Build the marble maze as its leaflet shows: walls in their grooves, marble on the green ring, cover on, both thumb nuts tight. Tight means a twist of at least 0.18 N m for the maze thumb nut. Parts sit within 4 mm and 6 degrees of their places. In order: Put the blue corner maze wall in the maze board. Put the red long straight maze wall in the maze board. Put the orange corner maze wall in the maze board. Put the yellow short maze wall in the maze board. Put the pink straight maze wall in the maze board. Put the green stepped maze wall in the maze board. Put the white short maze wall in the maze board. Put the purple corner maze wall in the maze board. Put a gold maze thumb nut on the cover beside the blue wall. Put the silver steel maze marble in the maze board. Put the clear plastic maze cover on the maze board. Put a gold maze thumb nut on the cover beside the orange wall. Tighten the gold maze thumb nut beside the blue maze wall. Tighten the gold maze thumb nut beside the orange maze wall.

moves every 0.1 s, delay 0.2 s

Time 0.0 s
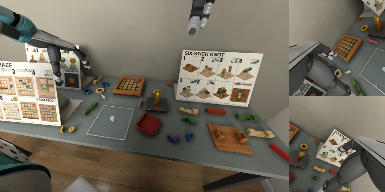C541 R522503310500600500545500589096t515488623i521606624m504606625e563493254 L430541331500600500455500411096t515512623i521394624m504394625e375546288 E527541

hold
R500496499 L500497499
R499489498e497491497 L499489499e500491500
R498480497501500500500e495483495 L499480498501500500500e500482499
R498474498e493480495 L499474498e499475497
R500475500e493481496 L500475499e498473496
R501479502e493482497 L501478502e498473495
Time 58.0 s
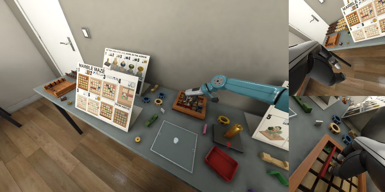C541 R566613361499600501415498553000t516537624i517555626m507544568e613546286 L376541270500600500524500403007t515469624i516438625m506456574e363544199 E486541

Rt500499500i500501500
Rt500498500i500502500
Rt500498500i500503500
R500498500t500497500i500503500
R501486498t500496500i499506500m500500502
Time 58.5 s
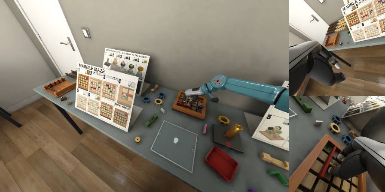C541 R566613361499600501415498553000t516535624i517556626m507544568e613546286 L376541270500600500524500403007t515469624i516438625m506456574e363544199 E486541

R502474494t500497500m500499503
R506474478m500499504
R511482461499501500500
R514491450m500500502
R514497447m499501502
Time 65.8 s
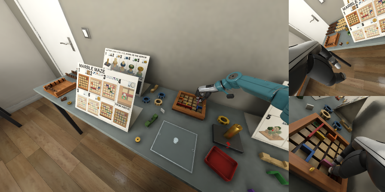C541 R589613370495600504416493554000t515537625i516554626m506544569e610549290 L376541270500600500524500403007t515469624i516438625m506456574e363545199 E486541

Rt501504499i501496499
Rt500501500i500499500
Rt500499500i500501500
Rt500499500
Rt500498500i499502500
R500498500t500498500i499506501
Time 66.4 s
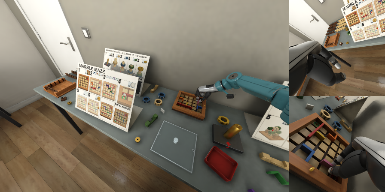C541 R589613370495600504416493554000t515536625i517554626m506544569e610549290 L376541270500600500524500403007t515469624i516438625m506456574e363545199 E486541

R500486500t500496499i498512501m500500501
R500472500t501493499i499512499m500500503
R499459499t500496499i498512500m500500504
R498453496t500500499i499506499m500499503e509480491
R491458483t500502500i500500499m500500502
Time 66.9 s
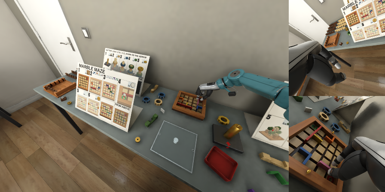C541 R589607370495600504416494554006t515531625i515560627m506544570e611547289 L376541270500600500524500403007t515469624i516438625m506456574e363545199 E486541

R484469469499500501500t500502500
R478483459m500500501
R475494454t500501500
R473499452
R473500452
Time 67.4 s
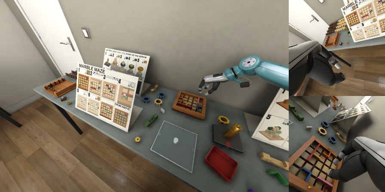C541 R583589359494600504416493554007t515531624i515562625m506544574e620539277 L376541270500600500524500403007t515469624i516438625m506456574e363545199 E486541

R473501452
R474501452
R474500452499498500500
R476500451499496500500
R487500451499494500500e506503468
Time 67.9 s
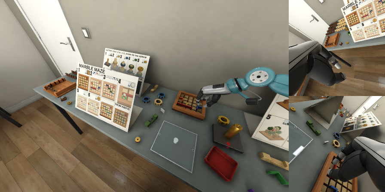C541 R569589333494600504416493554007t515531624i515562625m506543574e628539258 L376541270500600500524500403007t515469624i516438625m506456574e363545199 E486541

R502500451499492500500
R521500457499491500500
R536501464499491499500
R544500469499492499500e496507455
R547500470499492499500
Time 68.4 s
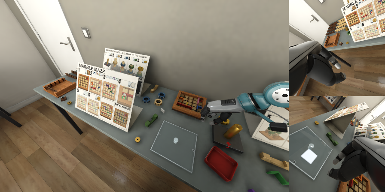C541 R566589308495600503411494545007t515531624i515562625m506543574e630540239 L376541270500600500524500403007t515469624i516438625m506456574e363545199 E486541

R547500470499491499500
R547500470499491499500
R547500470499491499500
R547500470499491499500
R547500470499491499500
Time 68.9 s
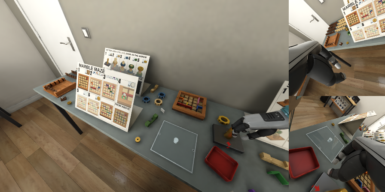C541 R590588291497600502405496531007t515531624i515562625m506543574e627542217 L376541269500600500524500403007t515469624i516438625m506456574e363544199 E486541

R548500470499491499500e494503485
R547500470499492499500
R546503471499492499500
R539515475500491498500
R530528481500491498500
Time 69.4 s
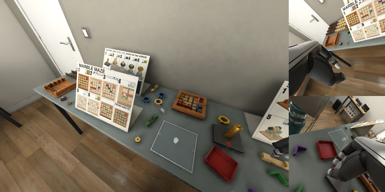C541 R612589277498600501402498518007t515531624i515562625m506543574e623543207 L376541270500600500524500403007t515469624i516438625m506456574e363544199 E486541

R518535489500493499500
R508535496500494499500
R502529500
R500522500
R500512500
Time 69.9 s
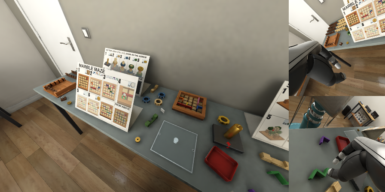C541 R627602267499600501400499503007t515531624i515562625m506543574e623546207 L376541270500600500524500403007t515469624i516438625m506456574e363544199 E486541

R500504500
hold
hold
R500506500
R501513499499499500500
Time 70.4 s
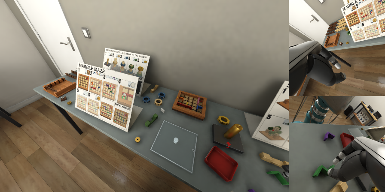C541 R627608267500600501400500502007t515531624i515562625m506543574e623547208 L376541270500600500524500403007t515469624i516438625m506456574e363544199 E486541

R501515500
R500514500
R499513500e499507500
R500511500
R501507500
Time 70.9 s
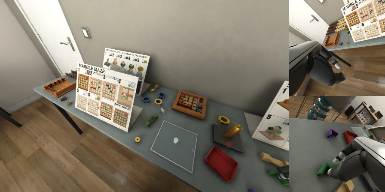C541 R627615267500600500400500501007t515531624i515562625m506543574e624548209 L376541270500600500524500403007t515469624i516438625m506456574e363544199 E486541

hold
hold
hold
Rt500504500i500496500
hold
Rt500505500i501495500
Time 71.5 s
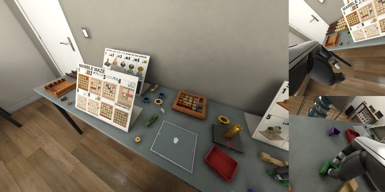C541 R628617267500600500400500501007t515531624i515562625m506543574e624550210 L376541270500600500524500403007t515469624i516438625m506456574e363544199 E486541

Rt500504500i501495500
Rt500504500i501495500
Rt500504500i500495500
Rt500501500i500498500
Rt500503498i500496498m500500499
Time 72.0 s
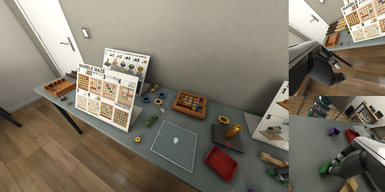C541 R628617267500600500400500501000t515537625i516556626m506543574e624550210 L376541270500600500524500403007t515469624i516438625m506456574e363544199 E486541

Ri501496498m500500497
Rt500506498i501494498
R500492500i501495499m500500497
R499478500500501500500
R499463500500502500500t501505499m500500497
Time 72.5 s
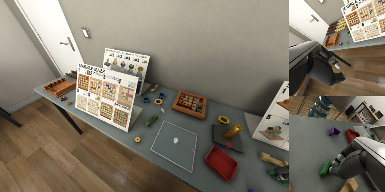C541 R628617267500600500400500501000t515537624i516555625m506543571e624550210 L376541270500600500524500403007t515469624i516438625m506456574e363544199 E486541

R500452500500504500500
R496448503500506500500
R488450507500507500500e498490494
R476461514500506500500
R462479522500506501500
